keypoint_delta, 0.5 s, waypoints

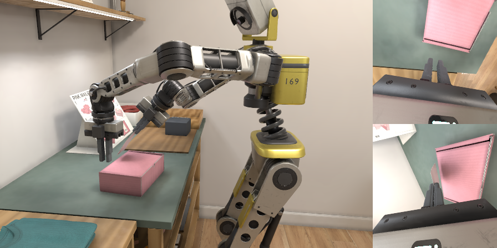R -177 316 1140, -64 75 15, 73 66 -17, 0. L -254 361 970, 0 100 0, 97 0 -26, 13. Base. Camera 499, 0 25 97, 100 -1 0

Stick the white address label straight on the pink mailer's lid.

R529567471499497507498498506 L517514589500500499500500499 B500500500
